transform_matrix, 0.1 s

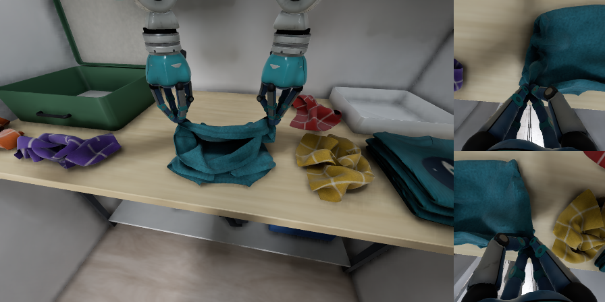R 493 -108 919, 0 0 -100, -71 -70 0, 0, tips 0 -8 117, 5 0 127, 0 5 127, -5 0 127. L 499 112 920, 0 1 -100, 65 -76 -1, 0, tips 0 8 124, 7 0 128, 0 -6 125, -6 0 124. Base. Head 0 40. Camera 162 0 1097, 77 0 -64, 0 -100 0
right matrix: 0.703 -0.711 0.004 0.493 -0.711 -0.703 0.002 -0.108 0.001 -0.004 -1.000 0.919; gripper: 0.000; thumb: 0.000 -0.008 0.117; index: 0.005 0.000 0.127; middle: 0.000 0.005 0.127; ring: -0.005 0.000 0.127
left matrix: 0.762 0.647 -0.002 0.499 0.647 -0.762 0.006 0.112 0.003 -0.006 -1.000 0.920; gripper: 0.000; thumb: 0.000 0.008 0.124; index: 0.007 0.000 0.128; middle: 0.000 -0.006 0.125; ring: -0.006 0.000 0.124
base: 0.000 0.000 0.000
head: -0.001 0.697

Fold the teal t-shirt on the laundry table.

right matrix: 0.704 -0.711 0.004 0.508 -0.711 -0.704 0.002 -0.107 0.002 -0.004 -1.000 0.934; thumb: 0.000 0.005 0.108; index: -0.041 0.000 0.085; middle: 0.000 -0.042 0.084; ring: 0.043 0.000 0.083
left matrix: 0.761 0.648 -0.002 0.508 0.648 -0.761 0.006 0.115 0.002 -0.006 -1.000 0.937; thumb: 0.000 -0.022 0.100; index: -0.041 0.000 0.084; middle: 0.000 0.035 0.084; ring: 0.031 0.000 0.086
head: 0.001 0.696
